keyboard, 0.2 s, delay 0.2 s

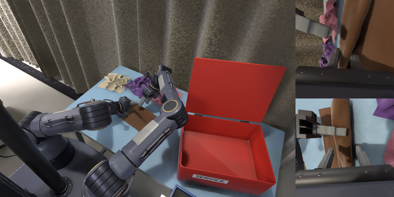R -21 796 737, -47 87 -14, 57 42 71, 55. L -76 835 750, 67 50 55, -32 86 -39, 25. Base. Camera 868, 0 72 70, 100 0 0

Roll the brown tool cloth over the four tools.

R> a6 f9 s2 z3 L> x2
